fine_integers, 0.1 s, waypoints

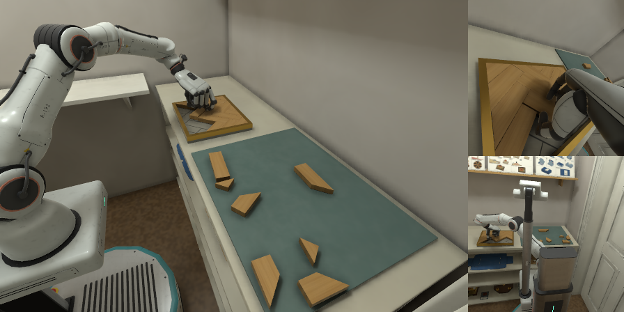R 622 440 871, 2 1 -100, 69 -72 1, 21, tips 24 37 155, 24 96 157, 9 64 90, -15 61 80, -32 59 73. Base. Camera 398 -493 1326, 31 73 -61, 92 -39 0
62185,43977,87058,-29081,-11751,-415,2146,2379,3712,15536,2385,9569,15673,904,6407,9021,-1470,6106,8008,-3152,5931,7259,0,0,0

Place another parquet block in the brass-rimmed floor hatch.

62153,43948,87081,-29077,-11929,-511,595,2379,3812,15536,2385,9469,15673,904,6407,9121,-1498,6131,7986,-3088,5934,7247,-15,24,-1
